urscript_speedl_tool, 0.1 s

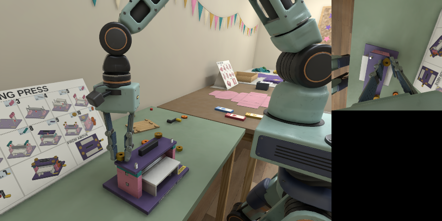R -112 273 445, 0 100 0, -100 0 7, 24. Base. Camera 1203, 1 33 95, 100 -3 0

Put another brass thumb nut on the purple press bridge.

speedl(in_tool([0.000, 0.000, 0.000, 0.00, 0.01, 2.06]), a=5)
rq_move(255)
set_base([0.000, 0.000, 0.00])
